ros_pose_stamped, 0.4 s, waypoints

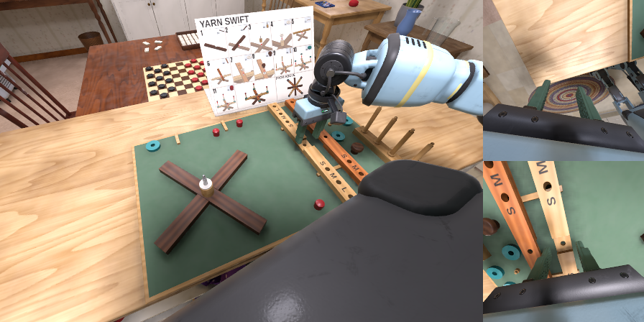R 451 -412 866, 0 0 -100, 14 99 0, 48. L 415 354 1026, 0 0 -100, -63 -77 0, 50. Base. Head -30 51. Camera 192 -39 1268, 54 -32 -78, -51 -86 0
right_pose: {position: {x: 0.4515, y: -0.4120, z: 0.8660}, orientation: {x: -0.071, y: -0.997, z: 0.000, w: 0.000}}
right_gripper: {position: 0.0483}
left_pose: {position: {x: 0.4154, y: 0.3539, z: 1.0256}, orientation: {x: -0.942, y: 0.336, z: 0.000, w: 0.000}}
left_gripper: {position: 0.0504}
base: {forward: 0.0000, left: 0.0000, turn_left: 0.000}
head: {pan: -0.530, tilt: 0.896}

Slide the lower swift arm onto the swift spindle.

right_pose: {position: {x: 0.4521, y: -0.4122, z: 0.8289}, orientation: {x: -0.070, y: -0.998, z: 0.001, w: -0.002}}
left_pose: {position: {x: 0.4152, y: 0.3543, z: 1.0256}, orientation: {x: -0.942, y: 0.336, z: 0.000, w: 0.000}}
